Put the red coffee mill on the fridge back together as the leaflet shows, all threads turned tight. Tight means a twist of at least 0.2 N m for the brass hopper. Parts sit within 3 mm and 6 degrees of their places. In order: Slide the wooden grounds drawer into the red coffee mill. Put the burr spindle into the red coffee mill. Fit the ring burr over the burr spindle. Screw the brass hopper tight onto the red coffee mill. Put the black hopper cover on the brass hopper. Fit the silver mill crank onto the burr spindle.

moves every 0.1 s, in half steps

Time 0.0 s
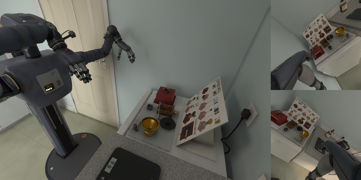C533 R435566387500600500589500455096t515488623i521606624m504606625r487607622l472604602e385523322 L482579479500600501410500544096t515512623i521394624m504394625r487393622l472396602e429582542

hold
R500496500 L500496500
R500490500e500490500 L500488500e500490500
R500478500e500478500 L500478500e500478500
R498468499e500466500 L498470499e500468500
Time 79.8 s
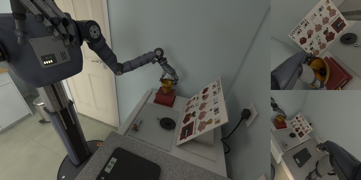C533 R452513327500600500600500497096t515488623i521606624m504606625r487607622l472604602e380494269 L561612456500600504418498558096t516510624i521399625m504398625r487402622l472404607e470592469

L501502503498494499500t500501500i500499500m500499500r500499500l500499499
L501500503498488499500t500502499i500498500m500497500r500497500l500497499
L502500501498468499500t499503499i500497499m500496500r500496500l500496498
L503502499498446499500t499507497i499493497m500493498r500489498l500494497
L503502499500422500500t499505498i499493496l499487492e484528440
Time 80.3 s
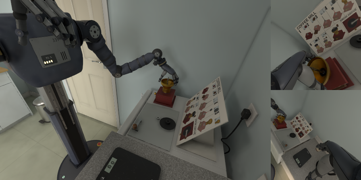C533 R452513327500600500600500497096t515488623i521606624m504606625r487607622l472604602e380494269 L561612456499600502404499529096t516516622i522394624m504392624r487394621l472402606e468595465

L504502500502406501500t499502499i499493496r500493498
L506500499502400501500i499494496
L507500500502398501500i499495496l500496497
L506500502502398501500l500496497
L505498503502398501500i500500499
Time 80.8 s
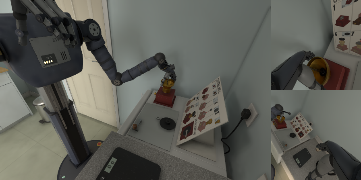C533 R452513327500600500600500497096t515488623i521606624m504606625r487607622l472604602e380494269 L562613457498600501422498438096t515516621i521388620m504390623r487389620l473394601e470599442

L503498502502396501500i500502501
L503498502502398501500
L502500504501400503500l499497498
L502500504501406503500
L501500503501424503500
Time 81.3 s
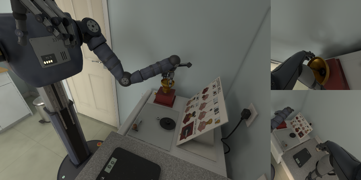C533 R452513327500600500600500497096t515488623i521606624m504606625r487607622l472604602e380494269 L563612457498600498503498400096t515516621i521390622m504390623r487389620l472392600e486590424

L501498503502444501500
L499498502502470501500
hold
L499500502
hold
Lt500496502i501502502m500504502r500504502l500507504
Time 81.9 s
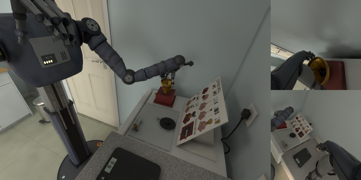C533 R452513327500600500600500497096t515488623i521606624m504606625r487607622l472604602e380494269 L562612458498600499522499402096t515516621i521390622m504390623r487389620l472392600e492585422

Lt500494502i501503502m500505502r500505502
L500500500498502499500t500494502i500506502m500505501r500505502l500505503
Lt500496501i500506502m500505500r500504501l500505503
L500500500500502500500t500498501i500503501m500506500r500505500l500505502
L500500500500504500500t500503499i500503501m500506500l500504502
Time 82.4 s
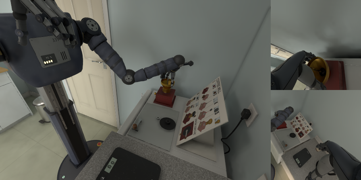C533 R452513327500600500600500497096t515488623i521606624m504606625r487607622l472604602e380494269 L563612458498600498521499402096t515510623i521396625m504397625r487396622l473403606e491585422

L500500500500510500500i500508501m500501501r500504500
L501500498500530500500r500505500l500508502e479520515
L500500496500554500500t500496501i500501500m500501500r500506500l500499500
L499500494500576500500t500488503i500503501m500504500
L497500493500592500500t500481504i500508502m500506500
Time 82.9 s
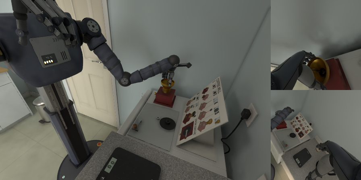C533 R452513327500600500600500497096t515488623i521606624m504606625r487607622l472604602e380494269 L563613458497600499482498402096t516511623i521400625m504399625r487403621l472405607e484592426

L496500495501600498500t499478504i500512502m500507500r501503500
L496502495498602499500r501504501e442534570
L497502498498600499500t498478504i499515502m501510501r501505501l499500500
L496502500500594500500
L496502500501580498500i499514502r501503500
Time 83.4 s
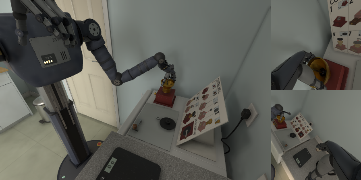C533 R451513327500600500600500497096t515488623i521606624m504606625r487607622l472604602e380494269 L562612456497600502409498458095t516510624i521401625m504400626r487403622l472407608e470599444

L494502501499564497500
L496502502498554499500
L496502502498550499500
L495502504499550497500
L497502505499550497500
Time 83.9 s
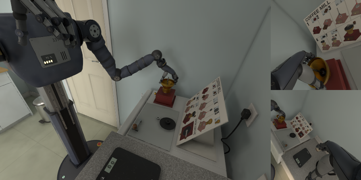C533 R452513327500600500600500497096t515488623i521606624m504606625r487607622l472604602e380494269 L561612456499600503401498512095t515510624i522401626m504400626r487403621l472407608e467598458

L497502505498550499500
L497502505498550499500
L497502505499548497500
L498502506499540497500
L498502506498524499500
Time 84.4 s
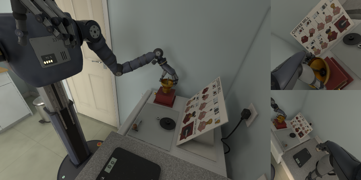C533 R452513327500600500600500497096t515488623i521606624m504606625r487607622l472604602e380494269 L561612456500600504416498555095t516510624i522401626m504400626r488403621l472407608e469593468

L500502504
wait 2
Lt499489503i499506501m500504500r500502500l500499500
L500502504498496499500t500501500i500501500m500501500r500501500l500500501
L500502504498494499500i500499500m500499500r500498500l500499500
L500502504498490499500t500502499i500498500m500497500r500497500l500498499
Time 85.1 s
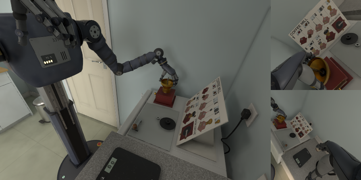C533 R452513327500600500600500497096t515488623i521606624m504606625r487607622l472604602e380494269 L561613456500600503417498556096t515512623i522399625m504398626r487401621l472407608e469592469

L502502504498474499500t500503499m500496500r500496500l500496498
L502500501498456499500t500507497i499491497m500492498r500489498l500491496
L503500499500438500500t500504498i499491496m500494498r500489498l501490495
L504500500502426501500i499492496m500496498l501492495e491524440
L504500498502422501500t500499500i500498499l500495497
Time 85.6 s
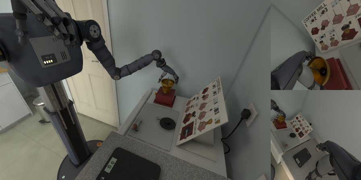C533 R452513327500600500600500497096t515488623i521606624m504606625r487607622l472604602e380494269 L561613457499600503400499506096t516517621i521389621m504390623r487389620l473396602e466597460

L504500498500426500500i500501500l499496497
L503500499500442500500t501500500i500502501l499497498
L503498499502458501500t499500500l499496497
L502500501502476501500t499500500
hold
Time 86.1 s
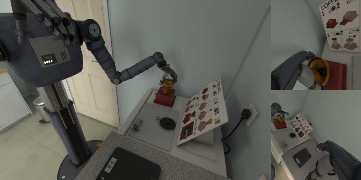C533 R452513327500600500600500497096t515488623i521606624m504606625r487607622l472604602e380494269 L562613456498600502406499465096t515516621i521390622m504390623r487389620l472394601e468599447

L500500500
hold
Lt500496502i500504502m500504502r500505502l500505503
L500500500500502500500t500495502m500505502r500506502
Lt500494502i500504502l500505503
L499500502500502500500i500503502m500504501r500504501l500505502
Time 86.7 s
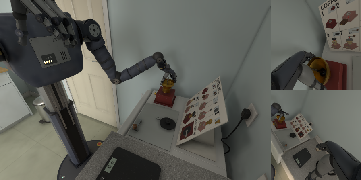C533 R452513327500600500600500497096t515488623i521606624m504606625r487607622l472604602e380494269 L562613456498600502406499466096t515511623i521394624m504395625r487395621l473401605e468599447

Lt500499500i500503501m500505500r500506500l500504502
L500500500500504500500t500503499i500504501m500505500l500502501
L500500500500508500500i500499500m500505500r500505500l500498499
L496502500500524500500m500505500r500505500l500503501
L494502498500540500500m500505500r500505500l500505502
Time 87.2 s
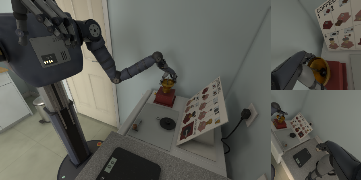C533 R452513327500600500600500497096t515488623i521606624m504606625r487607622l472604602e380494269 L562613457499600503402499479096t515514622i521395625m504400625r487403622l473407608e467599450

L496500500499548502500t500488503i500503501m500501500r500501500l499498499
L497500498497550501500t500479504i500507502m501503500
L495500497498550499500t500473504i500511503m501506501r500501500
L497500498500550500500i500512503m501508500r500503500
L498502499500552500500t498476503m501509500r501504500
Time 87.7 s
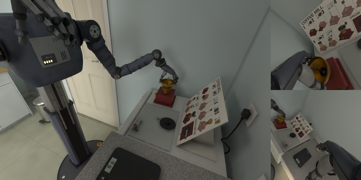C533 R452513327500600500600500497096t515488623i521606624m504606625r487607622l472604602e380494269 L561612457499600503403499526096t517509624i520396625m503400625r487404621l473406607e467597462

L497502498498552499500r501503500
L496502500500548500500t496476503r501500500
L496502500500544500500t491476502
L496502500499530502500t483476502i504512503
L498504503t480477502r500501500
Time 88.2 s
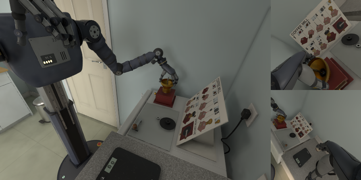C533 R451513327500600500600500497096t515488623i521606624m504606625r487607622l472604602e379494269 L561612456501600502417499556093t524507624i520398625m502400625r487403621l473406607e469592469

Lt479478501i503510503m503509501r501504501
hold
Lt492484502i502507502m502506500r501502500l500498499
L500502504t496495501i500502500m500502500r500501500l500499500
L501500503502504501500t501501500i499499500m499499500r500499500
Lt500502500i499498499m499498500r500498500l500498499
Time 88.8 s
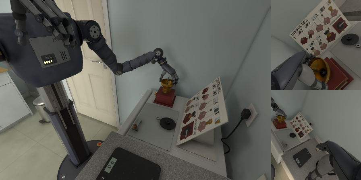C533 R452513327500600500600500497096t515488623i521606624m504606625r487607622l472604602e379494269 L561612456501600502417499556095t522508624i521398625m503400625r487403622l473406607e469592470

L500494504t500502500i499496499m500497500r500496500l500497499
L498476503t499503499i499495498m500496500r500495500l500496498
L499454502500502500500t496510494i500485492m501487495r500484495l500489494
L500434500t495511494i501486492m501488495r500485495l500485491e525486506
L500426500t495508495i501491494e530482505
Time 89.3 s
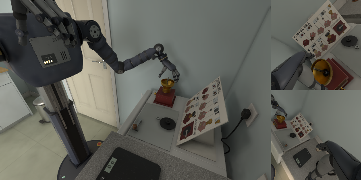C533 R452513327500600500600500497096t515488623i521606624m504606625r487607622l472604602e380494269 L561605457501600503418499558096t520517621i520390622m503390623r487391619l473398603e472590471

L500434500t498503498i501499498m501497498l499493495
L502450501
L500474500m501500500
L500492500t499500500
Lt498500500
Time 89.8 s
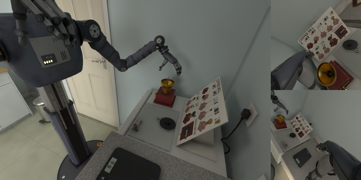C533 R452513327500600500600500497096t515488623i521606624m504606625r487607622l472604602e380494269 L561592456501600503418499557096t516522618i521385619m504385620r487385617l472388597e477587473

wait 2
Lt500499500i500502501r500501500
Lt500496503i501504504m501503502r500523503l500507504
Lt500494504i502507505m501506504r501559490l503539510
Lt500492504i502508504m502508504r502567465l506566490
Lt500494503m501506503r503545450l506560460
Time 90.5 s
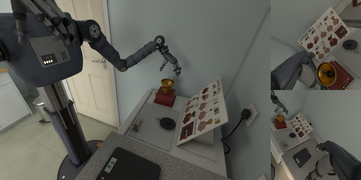C533 R452513327500600500600500497096t515488623i521606624m504606625r487607622l472604602e380494269 L561592456501600503418499557096t515516621i523392623m505390624r488444605l475432606e477587473

Lr501517462l504530457
Lr501503483
Ll500500493
L499502497t500496501i500508501m500505500r500500498l500499495
L496512476500498500500t500488501i500517501m500513500
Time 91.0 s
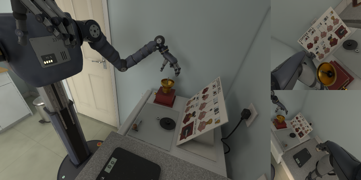C533 R452513327500600500600500497096t515488623i521606624m504606625r487607622l472604602e380494269 L561592456501600503418499557096t515511623i523397624m506395625r490460567l479461562e477587473

L492526450500496500500t500484501i500515501m500513500r500500499
L489538427500494500500t500487500i500513500m500512500
L489546413498492499500t500488500i500511500m500512500
L488548407497492501500t500494500i500505500m500512500
L486550406499494502500t500494500i500504500m500505500
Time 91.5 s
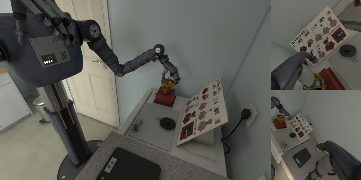C533 R452513327500600500600500497096t515488623i521606624m504606625r487607622l472604602e380494269 L558603436500600502415499552059t515491624i523418625m506416625r490460566l479461560e472594463

L485550408500494500500t500495500m500505500
L485550408498492499500e475526442
L486550410498492499500t500494500i500503500m500504500r500500499l500500499e476524440
L488554414498494499500t500499500i501501500m501501500r500499500
L489556420498494499500t500492499i500505500m500504499r500500499
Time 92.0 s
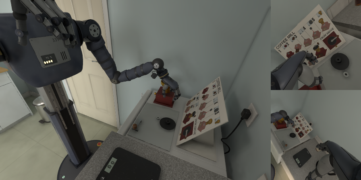C533 R452513327500600500600500497096t515488623i521606624m504606625r487607622l472604602e380494269 L555617411500600501412500547048t515484624i523421625m506421625r490460566l478461559e467600448

L489558427498494499500t500501500i500499500m500499500r500500501l501500500
L490558434500494500500e485508471
L491558440500494500500e493502489
L492552450e498500499
L493542462497498501500e502500504
